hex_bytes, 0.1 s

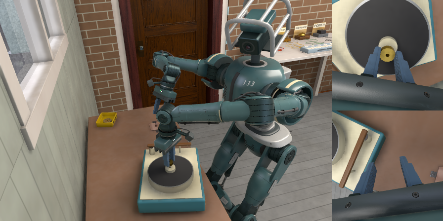R -69 601 1024, -33 90 -27, -61 1 79, 46. L -26 660 763, -1 100 -1, -58 -1 -82, 27. Base. Camera 818, -3 50 87, 100 6 0

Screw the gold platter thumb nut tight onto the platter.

80080080080080080095E80A7FB80D800800800FFF800800800
